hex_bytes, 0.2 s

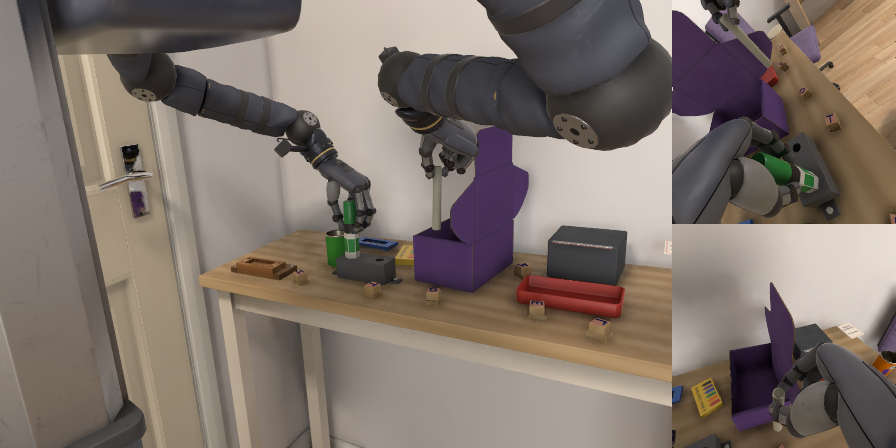R 161 156 862, -15 83 54, 96 0 27, 3, tips 15 34 124, 16 60 125, 7 45 63, -10 43 56, -22 42 51. L 8 280 1009, 0 100 0, -87 0 50, 20, tips 16 -29 124, 23 -64 125, 6 -65 126, -10 -43 56, -22 -41 51. Base. Camera 389, -2 26 96, 100 7 0

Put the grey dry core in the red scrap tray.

800800800800800800FFF8008008008008008008008008008008008008008008007FD8008057FE802CC9F02800800800800800800800800800800800800800800800800800800
